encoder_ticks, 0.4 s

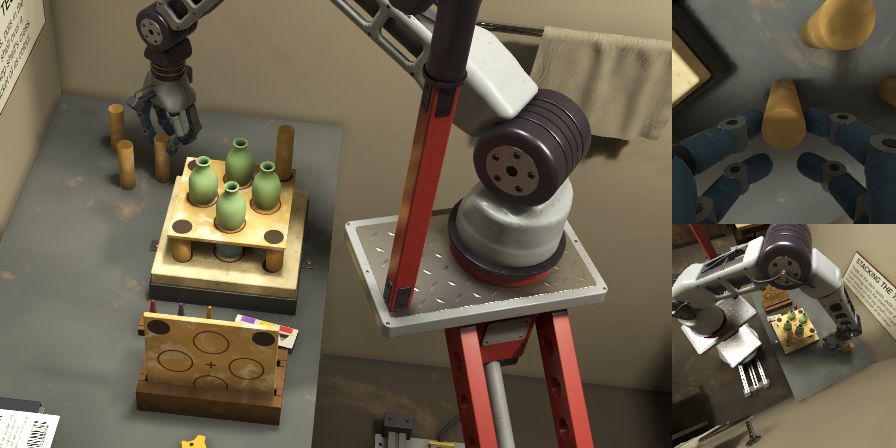R joints -40 60 82 0 38 4, 722 422 847, 0 0 -100, 81 59 0, 24, tips 19 -20 146, 18 20 146, -18 17 145, -18 -17 146. Torso joints 511. Base. Camera -679 616 2054, 66 -25 -70, -27 -96 9
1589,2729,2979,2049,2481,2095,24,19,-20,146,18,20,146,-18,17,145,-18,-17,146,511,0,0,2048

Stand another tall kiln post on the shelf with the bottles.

1589,2697,2990,2048,2503,2096,7,19,-4,140,18,-3,137,-18,-1,138,-18,1,138,511,0,0,2048
